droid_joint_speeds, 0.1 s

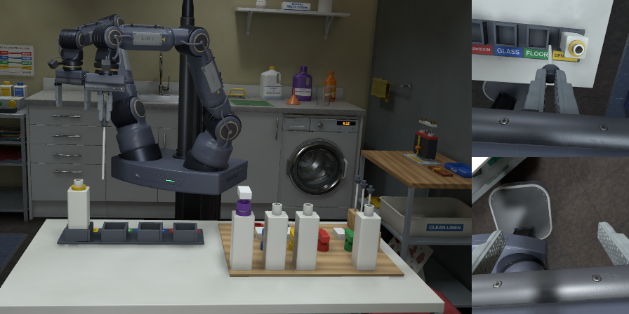R joints -2 -10 6 111 -19 83 11, 307 -260 356, 0 0 -100, 0 -100 0, 110. L joints -39 41 -22 58 -8 86 51, 548 53 376, 10 2 -99, 50 -86 3, 10. Torso joints 578. Base. Camera 1868 1034 635, -90 -38 -22, -40 91 5

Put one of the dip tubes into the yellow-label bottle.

[0.00, 0.00, 0.00, 0.00, 0.00, 0.00, -0.01, 0.00, 0.00, 0.54, 0.07, -0.88, 0.09, 0.39, 0.13, 1.00, 0.000, 0.000, 0.000, 0.00]
